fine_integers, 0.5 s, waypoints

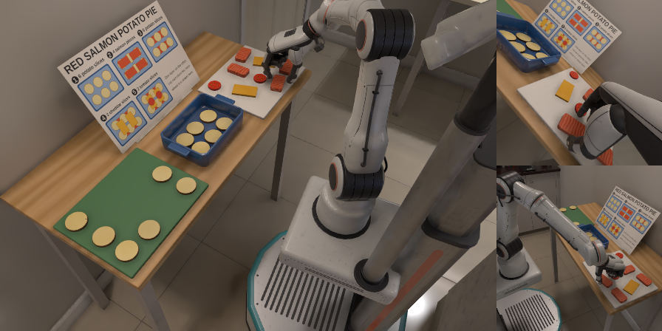R 409 -397 50, 1 0 -100, 99 13 1, 31, tips 21 30 177, 21 103 178, 9 62 105, -14 57 94, -30 56 85. Base. Camera 97 678 909, 23 -59 -77, -92 -39 3
40855,-39748,5045,20670,23524,147,3063,2126,3034,17661,2117,10293,17784,875,6159,10523,-1384,5699,9374,-2987,5578,8462,0,0,0

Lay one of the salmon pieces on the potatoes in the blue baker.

40961,-39751,2935,20660,23522,140,3015,2143,3066,17667,2082,10257,17780,860,6184,10561,-1389,5697,9383,-3026,5530,8521,-10,19,1
